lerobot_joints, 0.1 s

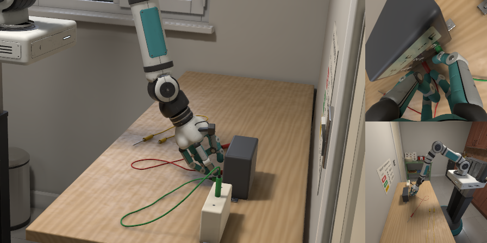R joints 9 56 107 139 21 37, 664 -34 50, 56 15 -82, -83 8 -55, 28, tips 0 29 100, 33 -11 146, 8 16 148, -9 17 149, -33 -11 146. Torso joints 857. Camera 904 -1525 658, -21 93 -31, 97 24 6
{"j1.pos": 8.9, "j2.pos": 55.6, "j3.pos": 107.4, "j4.pos": 138.5, "j5.pos": 20.8, "j6.pos": 36.9, "grip.pos": 18, "thumb_x.pos": 0.0, "thumb_y.pos": 28.5, "thumb_z.pos": 100.0, "index_x.pos": 33.2, "index_y.pos": -10.7, "index_z.pos": 146.4, "middle_x.pos": 8.1, "middle_y.pos": 16.5, "middle_z.pos": 148.5, "ring_x.pos": -8.5, "ring_y.pos": 17.3, "ring_z.pos": 149.1, "little_x.pos": -32.8, "little_y.pos": -10.6, "little_z.pos": 146.4, "t1.pos": 857.4}

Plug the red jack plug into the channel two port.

{"j1.pos": 8.9, "j2.pos": 55.7, "j3.pos": 107.0, "j4.pos": 138.5, "j5.pos": 20.7, "j6.pos": 37.1, "grip.pos": 8, "thumb_x.pos": 0.0, "thumb_y.pos": 28.4, "thumb_z.pos": 100.1, "index_x.pos": 33.8, "index_y.pos": -10.8, "index_z.pos": 146.5, "middle_x.pos": -1.1, "middle_y.pos": 13.9, "middle_z.pos": 144.8, "ring_x.pos": 0.6, "ring_y.pos": 15.2, "ring_z.pos": 145.8, "little_x.pos": -33.3, "little_y.pos": -10.8, "little_z.pos": 146.5, "t1.pos": 857.4}
